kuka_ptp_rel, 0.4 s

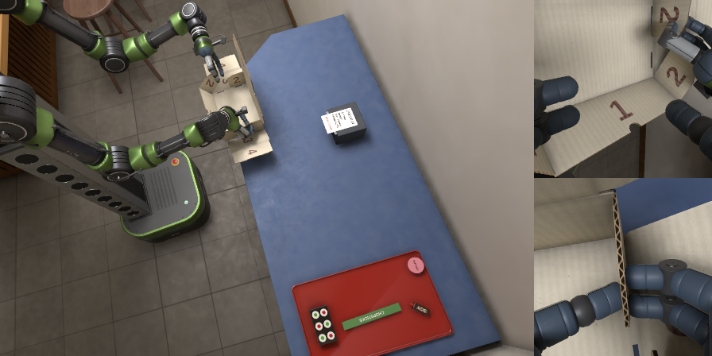R joints 3 5 100 41 -74 78, 620 -186 41, 56 -5 -83, -8 -100 0, 0, tips 0 -6 126, 12 9 129, -12 9 129. L joints -2 16 90 82 -93 96, 568 6 136, 9 -66 -74, -15 -75 65, 61, tips 0 39 138, 12 -39 139, -12 -38 139. Torso joints 664. Base. Camera 569 -819 1137, 3 35 -93, 94 -33 -9

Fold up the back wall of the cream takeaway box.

R: PTP_REL {A1 0.11, A2 0.06, A3 -0.06, A4 0.05, A5 -0.08, A6 -0.10}
L: PTP_REL {A1 3.67, A2 -2.30, A3 3.86, A4 0.26, A5 -1.83, A6 0.92}
